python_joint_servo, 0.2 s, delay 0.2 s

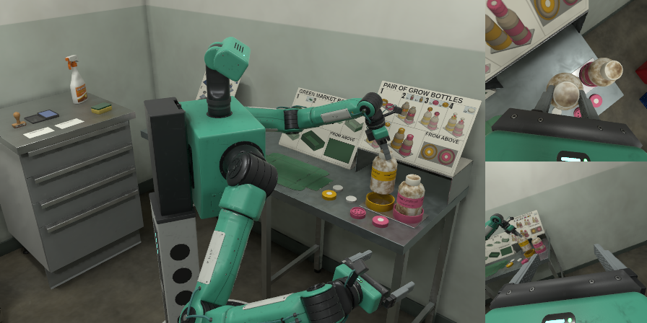R joints -36 27 82 117 122 -72 135, 273 -617 265, 94 32 -7, 31 -94 -12, 110. L joints 73 16 -59 87 -125 98 40, 695 23 211, 35 -12 -93, -32 -95 0, 49. Torso joints 606. Base. Camera -286 -1327 968, 27 86 -44, 95 -31 -2
right.servo_j([-0.627, 0.465, 1.425, 2.034, 2.129, -1.255, 2.362])
right.gripper.move(0.110)
left.servo_j([1.271, 0.276, -1.028, 1.523, -2.179, 1.705, 0.695])
left.gripper.move(0.049)
torso.move(0.606)
base.move(0.000, 0.000, 0.000)

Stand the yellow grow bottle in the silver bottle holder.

right.servo_j([-0.627, 0.464, 1.425, 2.035, 2.129, -1.255, 2.362])
left.servo_j([1.259, 0.241, -1.047, 1.567, -2.196, 1.721, 0.765])
left.gripper.move(0.034)
